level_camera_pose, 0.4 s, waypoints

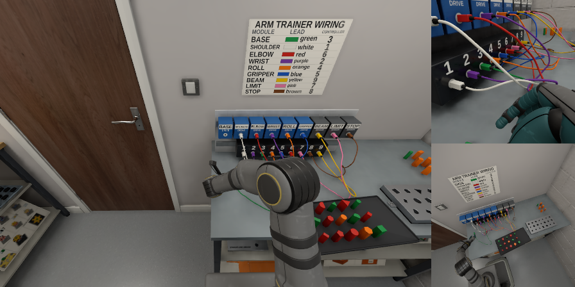R 78 602 518, -10 68 73, 99 -1 14, 13, tips 12 22 105, 13 58 105, 6 37 62. Base. Camera 667, 0 63 77, 100 0 0
R520650379490568573599499514013t500500500i500500500m500500500 B500500500

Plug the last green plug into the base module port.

R523657379488567573599500515013
